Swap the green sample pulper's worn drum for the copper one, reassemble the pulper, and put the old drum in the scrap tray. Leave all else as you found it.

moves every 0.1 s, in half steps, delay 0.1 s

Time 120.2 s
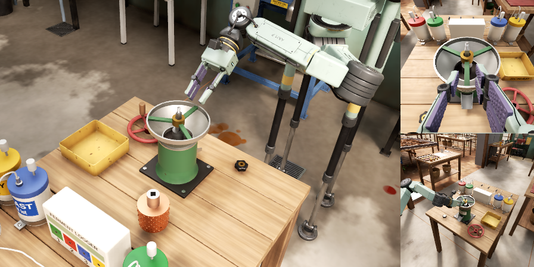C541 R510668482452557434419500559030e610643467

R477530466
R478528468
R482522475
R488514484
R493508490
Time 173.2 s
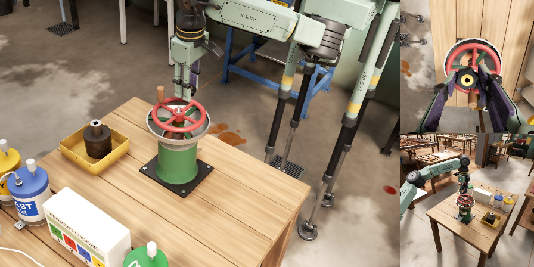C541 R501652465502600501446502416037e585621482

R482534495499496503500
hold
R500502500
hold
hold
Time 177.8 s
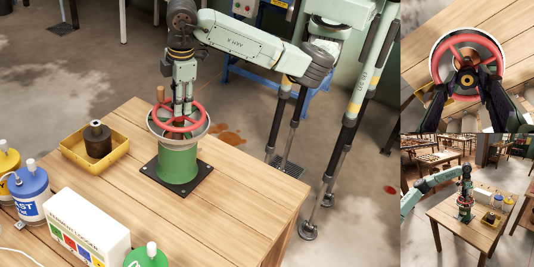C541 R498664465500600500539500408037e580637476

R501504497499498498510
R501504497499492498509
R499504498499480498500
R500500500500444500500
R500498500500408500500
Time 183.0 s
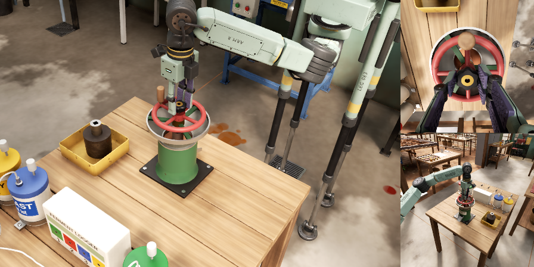C541 R497664465500600499569500572038e581635477

R503498496501610497500
R503498496501612497500e497492504
R503498496501612497500
R503498496499612498500
R501498497499612498500
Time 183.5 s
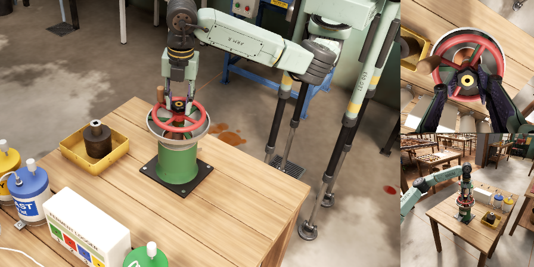C541 R498664465500600500597500476038e581635476

R500498496499610498500
R500498496499606498500
R500496496500564500500
R500496496498524501500
hold
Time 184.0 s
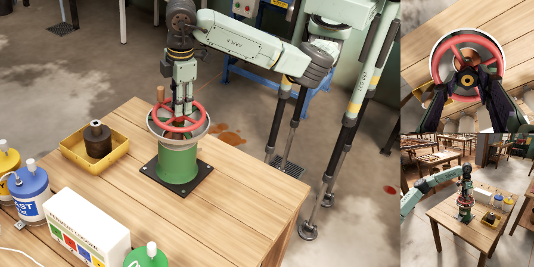C541 R498664465501600501541500409038e580637476

hold
R499496498498496501510
R499496498498488501509
R499498498498452501500
R499500498500416500500
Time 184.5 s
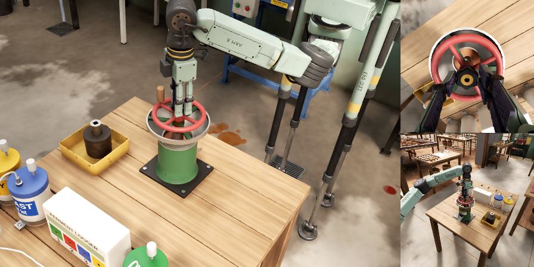C541 R498663465501600500542500409044e580637476

R500500500500398500500
R500500500499394498500
R500500500499396498500
R500500500498396501500
R500502500498394501500
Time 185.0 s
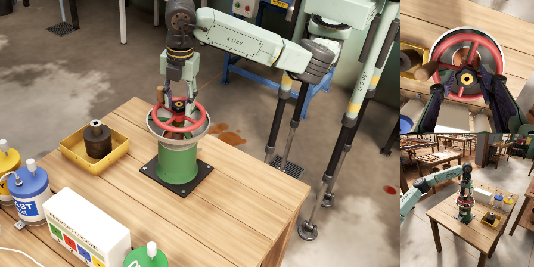C541 R498663465501600500597499475047e580635477

R500500500500394500500
R500500500500396500500
R500500500498398501500
R502500499498396501500
R500500500500396500500
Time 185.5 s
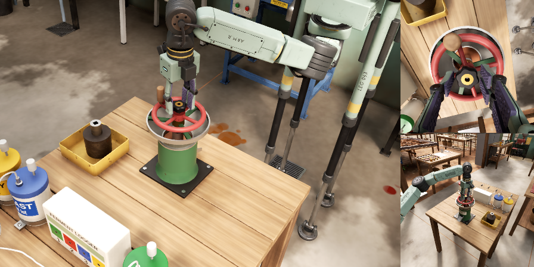C541 R498663465501600500574499567047e582632478

R500500500500396500500
R500500500500398500500
R500500500500396500500
R500500500497396499500
R500500500497396499500
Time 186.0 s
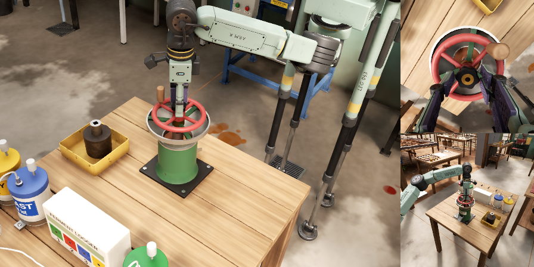C541 R498664465501600500486500599047e583629479

R500500500500394500500
R500500500501396502500
R500500500498396501500
R500500500498396501500
R500500500500396500500e498502501
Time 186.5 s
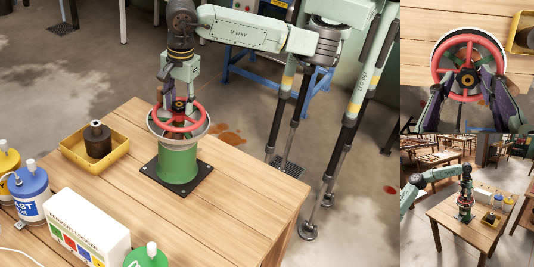C541 R498664465501600500410501544047e583625481

R500502500500396500500
R500502500500396500500e501496502
R501498502500394500500e499502498
R500500500500402500500
R499502498500438500500
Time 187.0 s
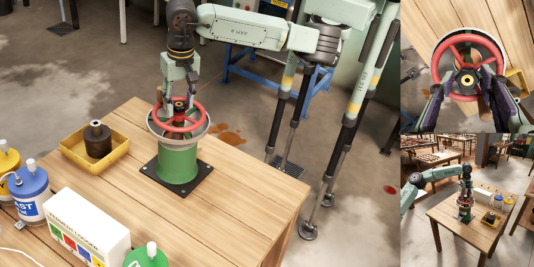C541 R498663465500600500413500450047e584624481

hold
R500500500500496500500
R500500500
hold
hold
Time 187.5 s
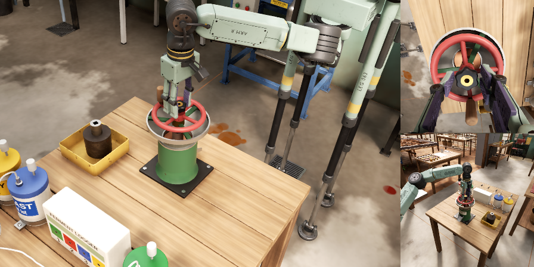C541 R498664465501600500431501428047e584624481

hold
R500500500500502500460
R500500500500512500460
R500500500500546500460
R500500500500584500460
R500500500500602500500
R500500500500604500500
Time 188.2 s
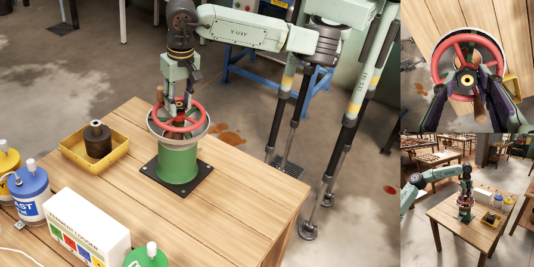C541 R498664465501600500411501455038e583625481

R500500500500604500500
R500500500502606499500
R500500500502606499500
R500500500502606499500
R500500500502606499500
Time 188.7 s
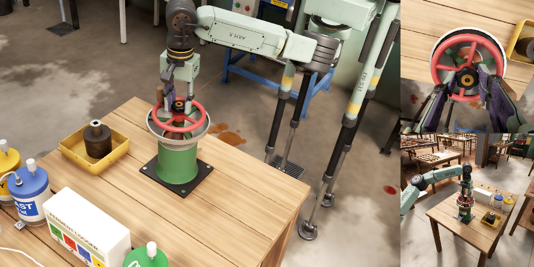C541 R498664465501600500412501548037e582629479

R502502499502606499500
R502502499502606499500
R502502499502606499500
R502500499502602499500
R502500499502604499500
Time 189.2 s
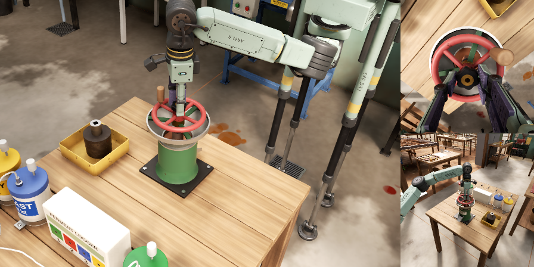C541 R497664465501600500492500600037e582632478

R502500499502606499500
R502500499502606499500
R502502499502606499500
R502502499502606499500
R502502499501604497500
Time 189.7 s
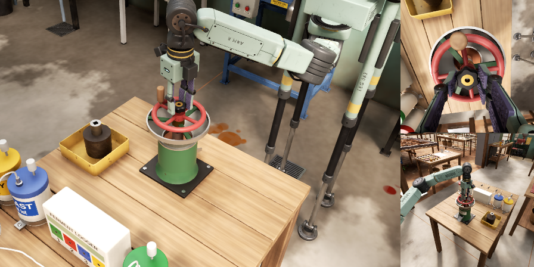C541 R497664465500600499578500562037e581635477

R501502497501602497500e499494503
R501502497501604497500
R501502497501604497500
R501502497501606497500
R501500497501604497500
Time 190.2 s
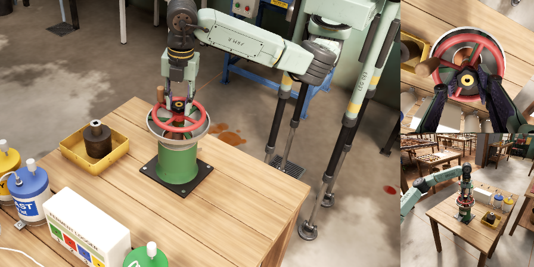C541 R498664465500600500592500460037e581636476

R501502497501604497500
R501502497499598498500
R501500497499562498500
hold
hold
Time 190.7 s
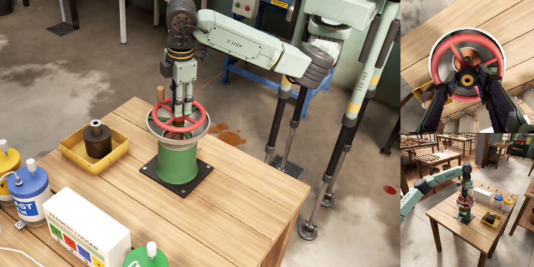C541 R498664465501600501541500409037e580638476

hold
R501500497500498500510
R501500497499488498500
R501500497497452499500
R498500501498416501500
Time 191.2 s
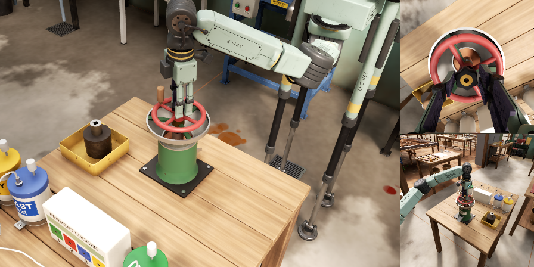C541 R498664464501600500546500411045e580638476

R498500501500398500500
R500500500499394498500
R500500500500396500500
R500500500498396501500
R502500499498394501500
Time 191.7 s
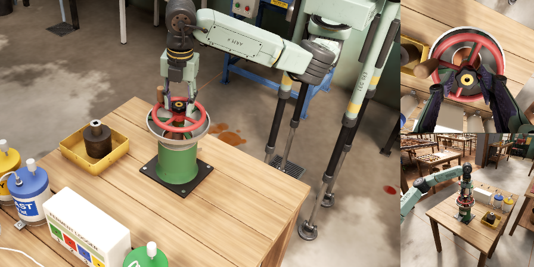C541 R498664465501600500599499485047e581635477

R500500500500394500500
R500500500500398500500
R498500501500394500500
R500500500500394500500
R500500500500394500500
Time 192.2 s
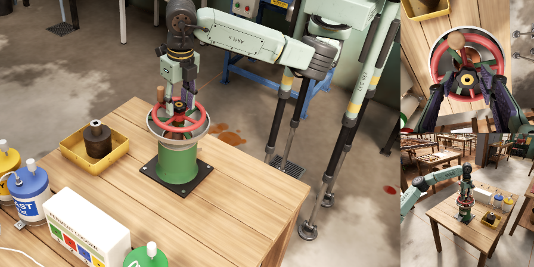C541 R498664465501600500567499574047e582633477

R500500500498396501500
R500500500497394499500
R500500500500396500500
R500500500500398500500
R500498500500396500500
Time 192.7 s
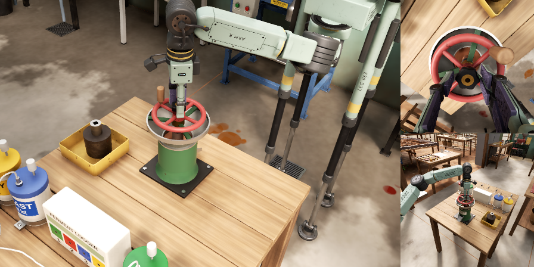C541 R498664464501600500476500597047e583629479

R500498500500394500500
R500500500498394501500
R500500500497396499500
R500500500500396500500
R500500500500396500500e501496502
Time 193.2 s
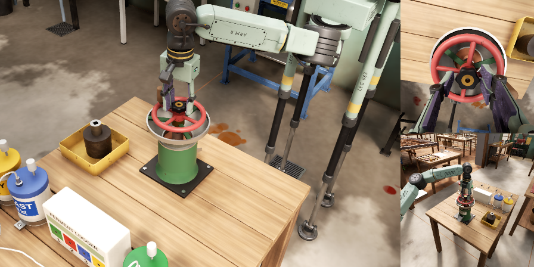C541 R498664465501600500406501534047e583625481

R500500500500396500500e499504498
R500502500500396500500
R500500500500396500500e500500500
R500498500497402499500e499506498
R500500500500440500500
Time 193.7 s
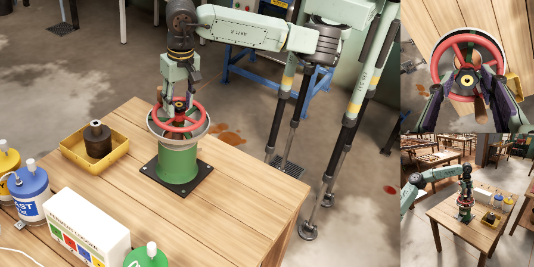C541 R498664465501600500419501441047e584624481

R501500502500478500500
R500500500
R500500500
R500500500500502500460
R500500500500502500460
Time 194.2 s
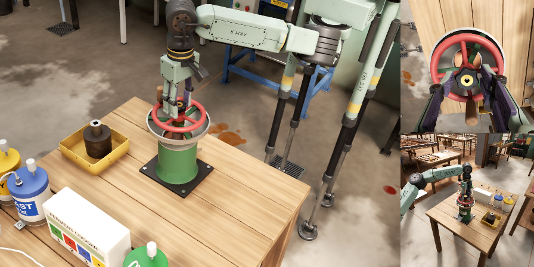C541 R498664465501600500431500428047e583625481

R500500500500510500460
R500500500500546500460
R500500500502584499490
R500500500502602499490
R500500500502606499490
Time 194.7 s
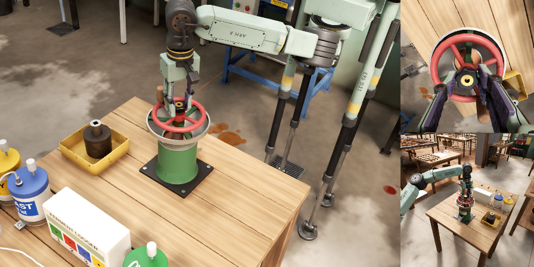C541 R498664465501600500407501463038e583626480

R500500500502606499500
R500500500502606499500
R500500500502604499500
R502500499502606499500
R502500499502606499500
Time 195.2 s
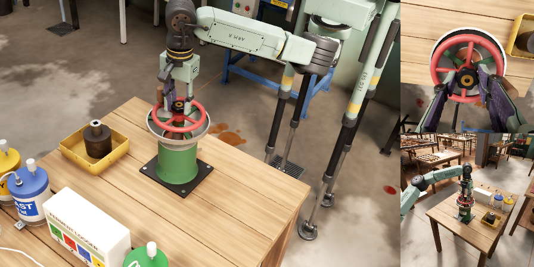C541 R497664465501600499417501556038e582630479

R502500499502604499500
R502500499502606499500
R502500499502606499500
R502500499502606499500
R502500499502604499500
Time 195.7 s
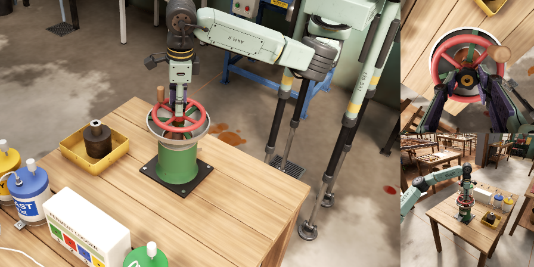C541 R497664465500600499501501600038e582633477

R504500498501606497500
R504500498501606497500
R503500496503602496500
R503500496501604497500
R501500497501604497500e497494504
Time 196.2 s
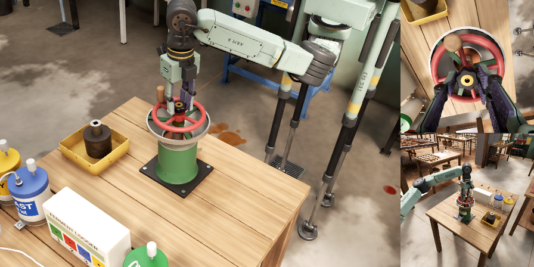C541 R497664465500600500584500555038e581636476

R501500497501606497500
R501500497501606497500
R501500497501602497500
R501500497499602498500
R501500497499604498500
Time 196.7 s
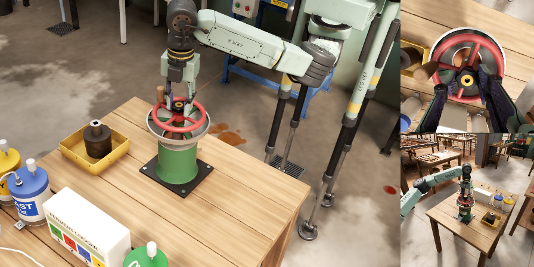C541 R498664465500600500592500461038e581637476

R501500497499606498500
R501500497499598498500
R499500498499562498500
hold
R499500498
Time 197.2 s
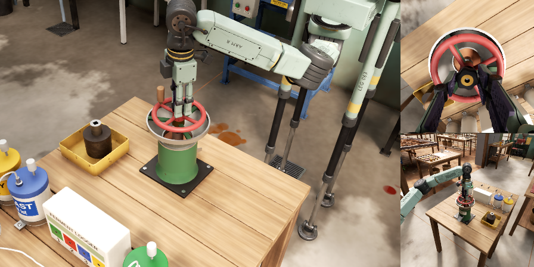C541 R498664465501600500539500408038e580638476

hold
R499500498500498500510
R499500498500496500509
R499500498499486498500
R500500500497448499500e508474507
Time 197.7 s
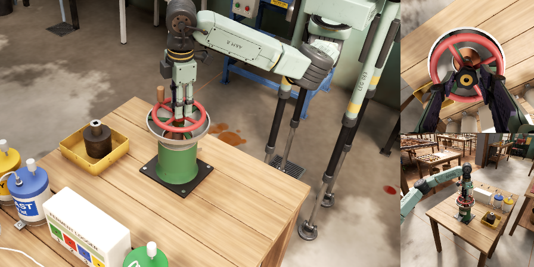C541 R498664464501600500542500409047e580638476

R501500502498410501500
R502498499498390501500
R500500500500386500500
R500500500500386500500
R500500500500388500500
